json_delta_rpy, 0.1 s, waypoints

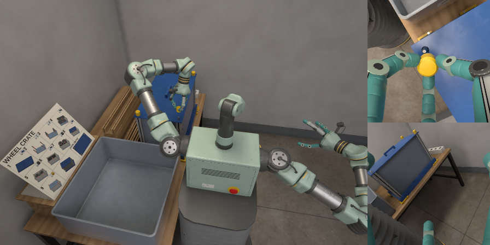R 336 -412 1042, 70 70 -13, 27 -43 -86, 142, tips 0 -82 146, 71 41 146, -71 41 146. L 386 264 1055, -28 15 -95, 2 99 15, 22, tips 0 18 145, 18 -10 145, -15 -9 145. Base. Camera -613 13 1892, 72 16 -68, 20 -98 -3

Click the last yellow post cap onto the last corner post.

{"right": {"position": {"x": -2.7, "y": -0.3, "z": 0.7}, "rotation": {"roll": 0.0, "pitch": -0.1, "yaw": 0.0}, "thumb": {"thumb_x": 0.0, "thumb_y": -0.7, "thumb_z": 0.5}, "index": {"index_x": -0.1, "index_y": 0.0, "index_z": 0.1}, "middle": {"middle_x": 0.0, "middle_y": 0.0, "middle_z": 0.1}}, "left": {"position": {"x": -2.6, "y": -0.3, "z": 1.3}, "rotation": {"roll": 0.2, "pitch": -0.1, "yaw": -0.1}, "grip": 0.05, "thumb": {"thumb_x": 1.0, "thumb_y": -22.0, "thumb_z": -12.0}, "index": {"index_x": -28.3, "index_y": 19.7, "index_z": -21.0}, "middle": {"middle_x": 25.9, "middle_y": 13.4, "middle_z": -17.2}}, "base": {"forward": 0.4, "left": -0.3, "turn_left": 0.0}}
